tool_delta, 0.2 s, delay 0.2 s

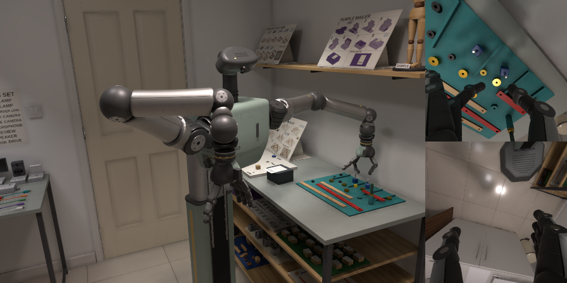R 17 449 889, 0 100 0, 75 1 66, 126, tips 0 -75 145, 23 74 147, 0 74 147, -23 74 147. L 779 695 1729, -1 100 0, 86 0 -52, 39, tips 0 30 145, 23 -99 132, 0 -27 146, -23 -101 131. Base. Camera 800, -1 27 96, 100 5 0

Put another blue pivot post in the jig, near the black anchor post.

R500500500500500500500 L506521525500501504490t500494499i500496497m500508499r500498499 B500500500
